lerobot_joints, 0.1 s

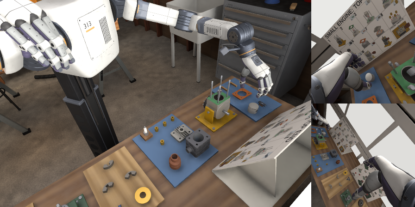R joints 51 117 2 129 -59 86 -145, 292 -344 495, 0 0 -100, 100 0 0, 96, tips 15 -12 123, 21 106 124, 4 106 125, -13 107 122, -28 104 102. L joints 65 30 -62 73 63 -59 3, 699 133 136, 1 -2 -100, -84 55 -2, 62, tips 15 -8 125, 21 -86 125, 4 -86 125, -12 -87 122, -27 -88 110. Torso joints 800. Base. Camera 659 -577 668, -37 65 -67, 91 41 -10
{"right_j1.pos": 50.6, "right_j2.pos": 117.3, "right_j3.pos": 1.9, "right_j4.pos": 128.7, "right_j5.pos": -59.2, "right_j6.pos": 85.8, "right_j7.pos": -145.3, "right_grip.pos": 100, "right_thumb_x.pos": 15.0, "right_thumb_y.pos": -12.0, "right_thumb_z.pos": 123.1, "right_index_x.pos": 21.1, "right_index_y.pos": 105.6, "right_index_z.pos": 124.2, "right_middle_x.pos": 4.0, "right_middle_y.pos": 106.3, "right_middle_z.pos": 125.3, "right_ring_x.pos": -12.5, "right_ring_y.pos": 106.7, "right_ring_z.pos": 121.6, "right_little_x.pos": -28.1, "right_little_y.pos": 104.4, "right_little_z.pos": 102.2, "left_j1.pos": 64.7, "left_j2.pos": 29.7, "left_j3.pos": -61.8, "left_j4.pos": 72.7, "left_j5.pos": 63.0, "left_j6.pos": -58.8, "left_j7.pos": 3.1, "left_grip.pos": 65, "left_thumb_x.pos": 15.3, "left_thumb_y.pos": -8.3, "left_thumb_z.pos": 124.5, "left_index_x.pos": 21.1, "left_index_y.pos": -85.5, "left_index_z.pos": 125.4, "left_middle_x.pos": 4.2, "left_middle_y.pos": -85.7, "left_middle_z.pos": 125.5, "left_ring_x.pos": -12.3, "left_ring_y.pos": -86.6, "left_ring_z.pos": 122.0, "left_little_x.pos": -27.5, "left_little_y.pos": -87.6, "left_little_z.pos": 109.6, "t1.pos": 800.4, "forward.pos": 0.0, "left.pos": 0.0, "turn_left.pos": 0.0}

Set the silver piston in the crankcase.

{"right_j1.pos": 50.9, "right_j2.pos": 117.2, "right_j3.pos": 1.6, "right_j4.pos": 128.8, "right_j5.pos": -59.3, "right_j6.pos": 85.9, "right_j7.pos": -145.3, "right_grip.pos": 100, "right_thumb_x.pos": 14.9, "right_thumb_y.pos": -12.0, "right_thumb_z.pos": 123.1, "right_index_x.pos": 21.1, "right_index_y.pos": 105.6, "right_index_z.pos": 124.3, "right_middle_x.pos": 3.9, "right_middle_y.pos": 106.3, "right_middle_z.pos": 125.3, "right_ring_x.pos": -12.6, "right_ring_y.pos": 106.7, "right_ring_z.pos": 121.6, "right_little_x.pos": -28.1, "right_little_y.pos": 104.3, "right_little_z.pos": 102.2, "left_j1.pos": 62.7, "left_j2.pos": 27.5, "left_j3.pos": -62.9, "left_j4.pos": 64.2, "left_j5.pos": 64.9, "left_j6.pos": -52.7, "left_j7.pos": -3.9, "left_grip.pos": 65, "left_thumb_x.pos": 15.3, "left_thumb_y.pos": -8.0, "left_thumb_z.pos": 123.8, "left_index_x.pos": 21.0, "left_index_y.pos": -85.7, "left_index_z.pos": 125.4, "left_middle_x.pos": 4.2, "left_middle_y.pos": -85.8, "left_middle_z.pos": 125.5, "left_ring_x.pos": -12.4, "left_ring_y.pos": -86.4, "left_ring_z.pos": 122.0, "left_little_x.pos": -27.4, "left_little_y.pos": -87.5, "left_little_z.pos": 109.6, "t1.pos": 801.2, "forward.pos": 0.0, "left.pos": 0.0, "turn_left.pos": 0.0}
